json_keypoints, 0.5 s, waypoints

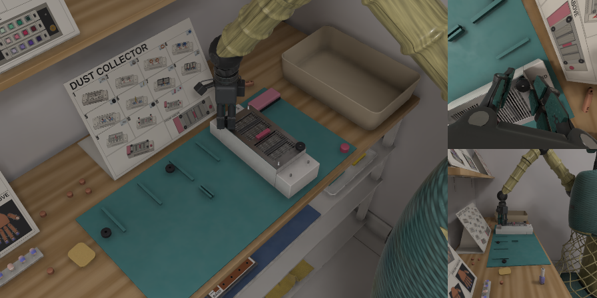R 762 -119 108, 0 0 -100, 66 -75 0, 40. Base. Camera 83 604 1124, 45 -47 -76, -73 -69 0
{"arm": {"points": [762.3, -118.5, 228.5, 742.6, -96.3, 108.3, 782.2, -141.7, 108.6]}, "base": [0.0, 0.0, 0.000]}

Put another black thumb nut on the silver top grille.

{"arm": {"points": [766.4, -103.0, 257.8, 742.5, -83.9, 137.9, 789.4, -121.5, 137.6]}}
